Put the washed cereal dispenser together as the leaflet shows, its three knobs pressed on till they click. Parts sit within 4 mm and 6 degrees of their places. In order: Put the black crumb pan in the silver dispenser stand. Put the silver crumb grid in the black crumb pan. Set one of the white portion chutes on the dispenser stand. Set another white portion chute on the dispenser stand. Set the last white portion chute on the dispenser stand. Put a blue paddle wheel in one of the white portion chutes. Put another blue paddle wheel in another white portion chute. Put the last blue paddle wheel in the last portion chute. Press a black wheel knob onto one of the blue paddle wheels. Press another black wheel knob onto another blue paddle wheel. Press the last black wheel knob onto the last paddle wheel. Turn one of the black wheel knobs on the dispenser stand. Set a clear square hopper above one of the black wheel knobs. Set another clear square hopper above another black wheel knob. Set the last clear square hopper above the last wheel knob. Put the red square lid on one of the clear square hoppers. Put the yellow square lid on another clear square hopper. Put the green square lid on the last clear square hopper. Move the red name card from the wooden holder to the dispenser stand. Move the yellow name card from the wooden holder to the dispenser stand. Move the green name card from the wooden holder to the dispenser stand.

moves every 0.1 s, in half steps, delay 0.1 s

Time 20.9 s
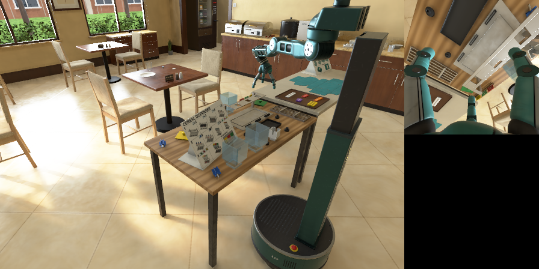C530 R607640672500600500423500563148t500416653i573542653m427542653e609562622

hold
Rt500506500i495497500m505497500
R500502500t500512500i490494500m510494500
R500504500t500511500i490494500m510494500
Rt500509500i491495500m509495500
Rt500506500i491495500m509495500
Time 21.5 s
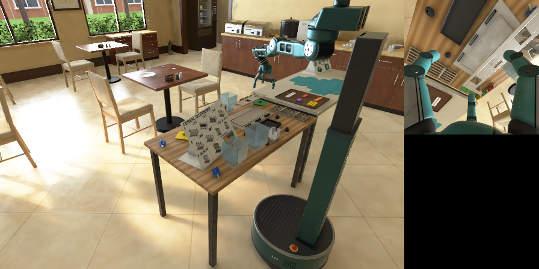C530 R607640672500600500423500563130t500427653i563537653m437537653e609563622

Rt500505500i491495500m509495500
Rt500505500i491495500m509495500
Rt500507500i491495500m509495500
Rt500508500i490494500m510494500
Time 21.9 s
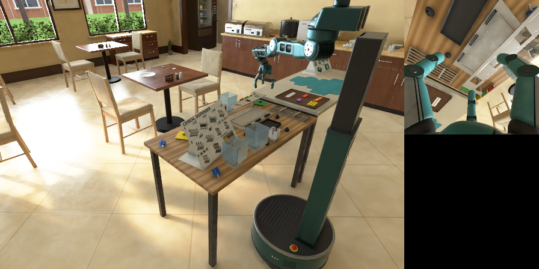C530 R607640672500600500423500563109t500434653i553530653m447530653e609563622

Rt500508500i490494500m510494500
Rt500508500i490494500m510494500
Rt500508500i490494500m510494500
Rt500508500i489494500m511494500
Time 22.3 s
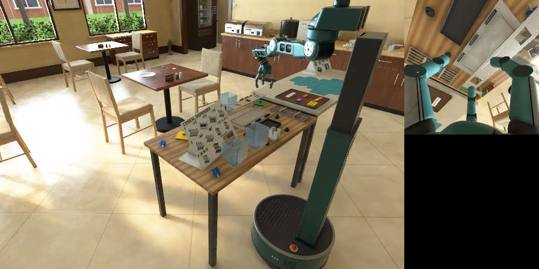C530 R607640672500600500423500563084t500444653i541524653m459524653e609563622

Rt500510500i489494500m511494500
Rt500512500i489493500m511493500
Rt500512500i490494500m510494500
Rt500513499i495497499m505497499
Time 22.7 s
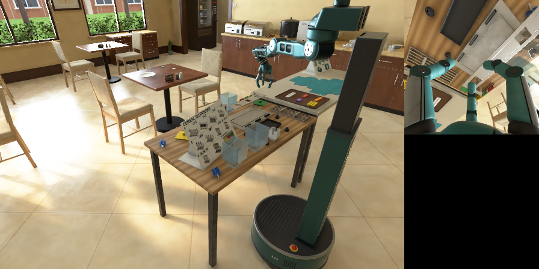C530 R607640672500600500423500563056t500457653i528516653m472516653e609563622

Rt500513499i496498499m504498499
Rt500502499i496498499m504498499
Rt500507497i487492495m513492495
Rt500503500i499500500m501500500
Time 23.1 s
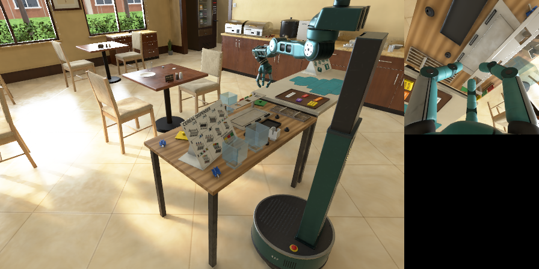C530 R607640672500600500423500563036t500471652i521512652m479512652e609563622

Rt500502501
R498502501501498502500t500501502
R494508501500492504500t500502499i497498499m503498499
R489516504499488505500t500511495i486492493m514492493
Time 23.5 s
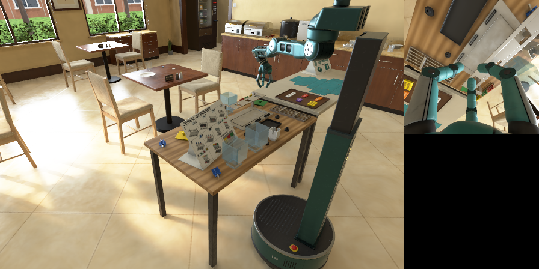C530 R607641672500600500422500563032t500473652i520511652m480511652e609562622

R484522505500482507500t500501501i502501501m498501501
R481528504500476512500t500498502e497534495
R478530506501472513500e498544489
R478534502501468513500e498560485
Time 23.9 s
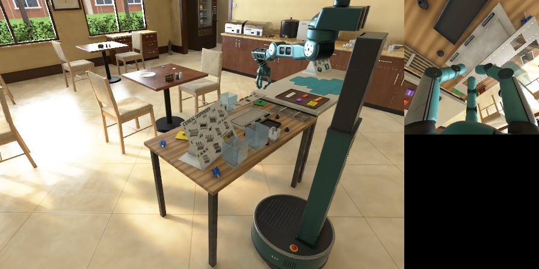C530 R603645673493600499415495552026t500477652i517510651m483510651e609570621

R477536497501462513500e498566480
R479540492501458513500e500570477
R482540485500456512500e503572470
R486538480502452511500e503578466
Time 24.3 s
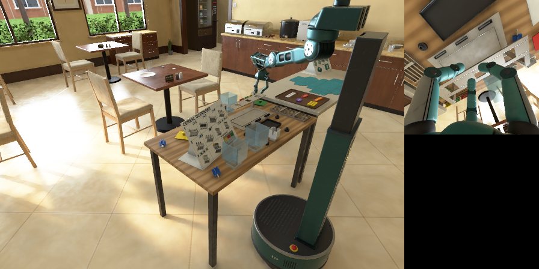C530 R598653672484599496405485526032t500475652i521512653m479512653e609583616

R490536476501450509500e505576457
R496534470501448506500
R503532463502448503500
R507528458501450502500
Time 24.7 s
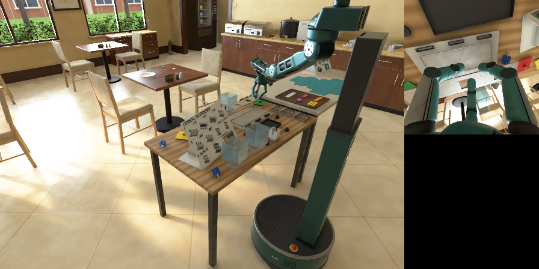C530 R596661667480597489403479489032t500475652i521512653m479512653e610600608

R513524455502450499500
R518520456503452498500
R520516455502454496500
R524510458503458493500
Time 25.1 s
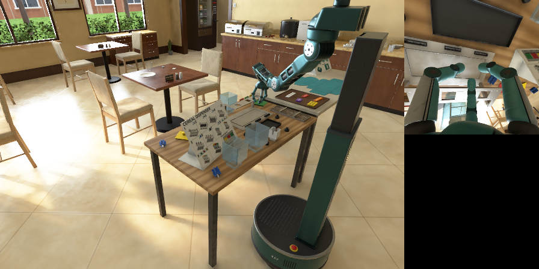C530 R599667657486598484414480453032t500475652i521512653m479512653e613614596

R525506459502464492500
R523504465502468492500
R521504469500472493500
R518502475500478493500
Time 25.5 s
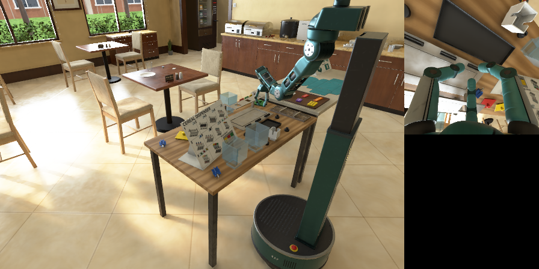C530 R604668648496599483431485430032t500475652i521512653m479512653e616623585

R515500482501482495500
R511498487501488497500
R505498492
hold
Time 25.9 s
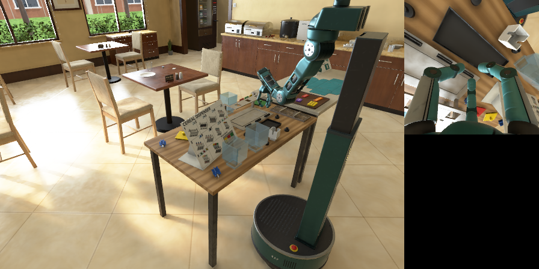C530 R608668644502599484441489420032t500475652i521512653m479512653e617627579

R500502500500500500500
hold
hold
R495508499499496498500
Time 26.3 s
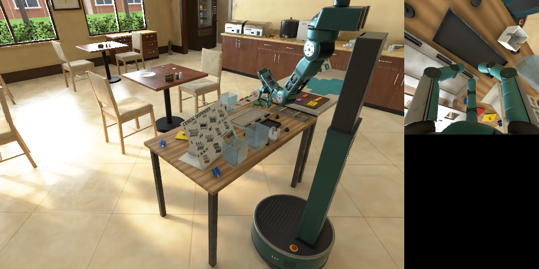C530 R608668643502599484441489420032t500475652i521512653m479512653e618627579

R487520501501490497500
R475542501501482497500
R467562499501474497500
R457582498501468497500
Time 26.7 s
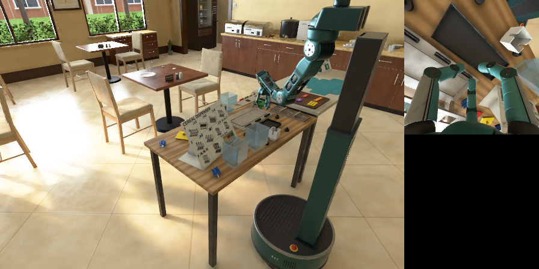C530 R605673643505599484447489416032t500475652i521512653m479512653e617628578

R452592498502464496500
R460588499503468498500
R473576498502476499500
R487556498
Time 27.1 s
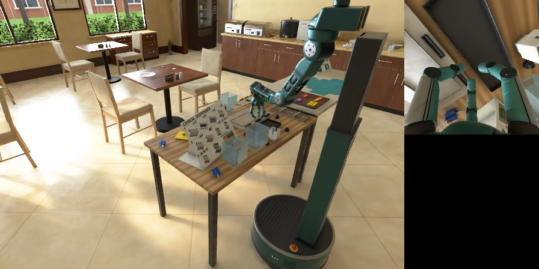C530 R596692643512598487469491405032t500475652i521512653m479512653e613628576

R496534500501496502500
R498516501
R500506500
R500502500
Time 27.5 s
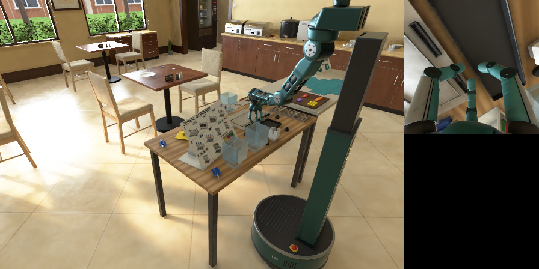C530 R594701643513598487475491404032t500475652i521512653m479512653e612627577

hold
hold
hold
R502510499t500505500i495497500m505497500
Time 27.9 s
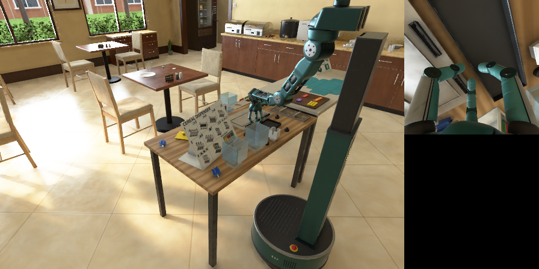C530 R594701643512598487475491404032t500475652i521512653m479512653e612627576

R502520499502500499500
R500526500t500505500i495497500m505497500
R498528501t500505500i495497500m505497500
R500524500t500505500i495497500m505497500
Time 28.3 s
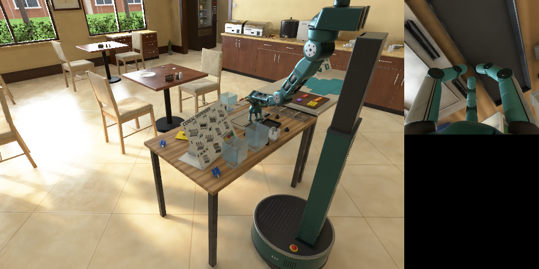C530 R594706643513598488475492404021t500481652i516509653m484509653e612627577

R500518500t500505500i495497500m505497500
Rt500505500i495497500m505497500
R500502500t500505500i495497499m505497499
Rt500505500i499499499m505497499
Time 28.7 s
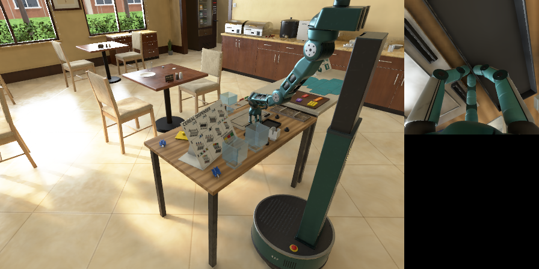C530 R594709643513598488475492404008t500488652i511506653m490506653e611626579

Rt500505500m505497499
Rt500505499m505497499
Rt500504498i493496497m505497497
Rt500512493i482489489m516491489
Rt500520487i472484480m526485479
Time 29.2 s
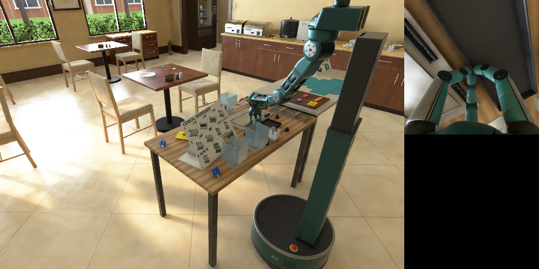C530 R594709643513598488475492404003t500492653i511507653m493504653e611626579

R500498500t500522484i470483475m528484475
R500486500t500519488i472484479m526485479
R500470500t500514492i478487485m521488485
R500450500
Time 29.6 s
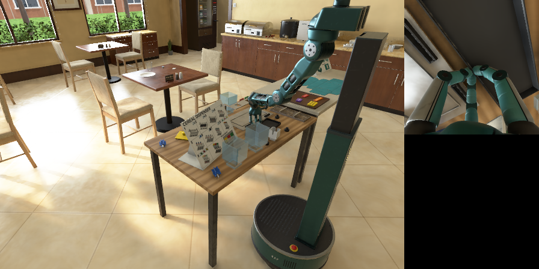C530 R594708643513599488475492404000t500494651i510506652m494503652e611626578

R500430500t500516490i476486483m522487483
R500418500t500518488i473485480m525486480
R500416500t500520487i471483477m527484477
R500436500t500521486i470483476m528484476
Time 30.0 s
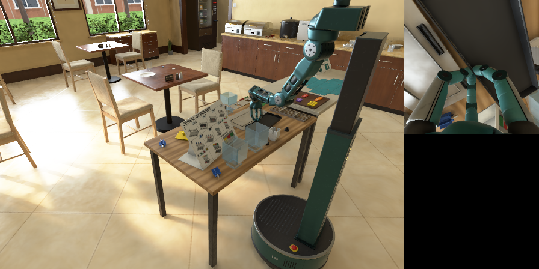C530 R594694643512599489475492404000t500494651i510506653m494503652e613628574

R500460500
R500480500
hold
hold
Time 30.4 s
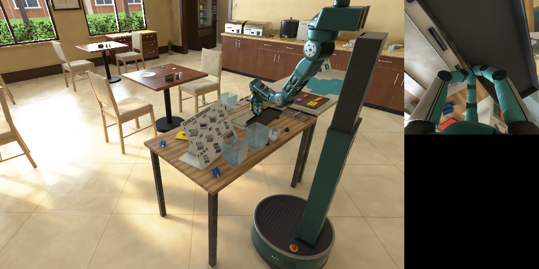C530 R594684643513599489475492404000t500494651i510506653m494503652e613629574

hold
R500494500
R500482500e500482500
R500466500e500464500
